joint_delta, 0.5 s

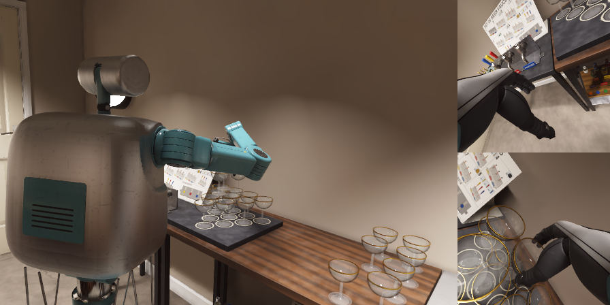R joints 76 43 -53 85 47 -82 41, 632 -306 234, 0 0 -100, 99 -17 0, 75, tips 15 4 125, 21 94 126, 4 94 126. L joints 39 35 -68 142 8 -107 74, 347 115 91, 0 0 -100, -100 0 0, 88, tips 15 5 124, 21 -98 125, 4 -98 125. Torso joints 314. Base. Camera -773 -573 555, 96 22 -16, 23 -97 4

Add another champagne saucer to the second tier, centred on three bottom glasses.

R500503494501501505504509t500494500i500504501m500507500 L500500500499499501500500t500500500i500500500m500500500 B500500500
